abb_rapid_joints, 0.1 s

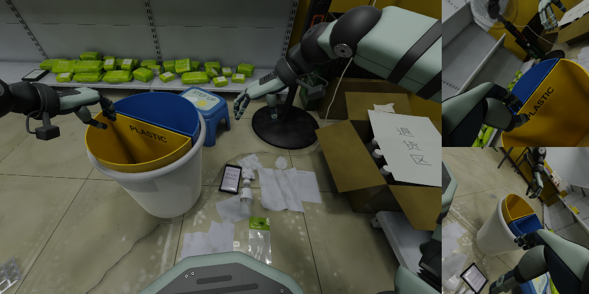R joints 139 37 55 88 42 -51 -91, 504 -138 470, -1 1 -100, 25 97 1, 81, tips 12 -9 104, 18 85 105, 3 87 105, -11 88 102. L joints 170 17 -14 111 -29 -19 -37, 514 229 481, 21 -14 -97, -81 54 -25, 14, tips 12 -26 105, 17 -52 105, 4 -53 106, -11 -53 102. Torso joints 52. Base. Head -6 48. Camera 130 -9 783, 67 -7 -74, -10 -99 0
T_ROB_R: MoveAbsJ [139.1,36.8,55.1,88.1,41.6,-50.7,-90.8], vmax, fine, tool0;
T_ROB_R: g_MoveTo 80.6;
T_ROB_R: Set_thumb [12.5,-8.9,103.7];
T_ROB_R: Set_index [17.9,85.4,105.5];
T_ROB_R: Set_middle [3.3,87.4,105.4];
T_ROB_R: Set_ring [-10.7,88.2,102.2];
T_ROB_L: MoveAbsJ [169.9,16.7,-14.4,110.7,-28.6,-19.1,-36.7], vmax, fine, tool0;
T_ROB_L: g_MoveTo 13.9;
T_ROB_L: Set_thumb [12.4,-25.8,104.6];
T_ROB_L: Set_index [17.4,-52.1,105.4];
T_ROB_L: Set_middle [3.6,-52.5,105.6];
T_ROB_L: Set_ring [-10.7,-53.2,102.1];
Set_torso [51.6];
Set_base [0.0,0.0,0.0];
Set_head [-5.9,47.9];

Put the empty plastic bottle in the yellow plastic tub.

T_ROB_R: MoveAbsJ [139.0,36.6,55.1,87.9,41.6,-50.7,-90.8], vmax, fine, tool0;
T_ROB_R: g_MoveTo 80.4;
T_ROB_R: Set_thumb [12.5,-9.1,103.7];
T_ROB_R: Set_index [17.9,87.3,105.4];
T_ROB_R: Set_middle [3.3,87.7,105.7];
T_ROB_R: Set_ring [-10.6,88.4,102.1];
T_ROB_L: MoveAbsJ [169.7,16.8,-14.4,110.6,-28.7,-19.1,-36.8], vmax, fine, tool0;
T_ROB_L: g_MoveTo 14.3;
T_ROB_L: Set_thumb [12.4,-25.5,104.8];
T_ROB_L: Set_index [17.4,-52.3,105.4];
T_ROB_L: Set_middle [3.6,-52.7,105.7];
T_ROB_L: Set_ring [-10.7,-53.6,102.2];
Set_base [-8.2,-16.6,-0.4];
Set_head [-6.0,47.9];
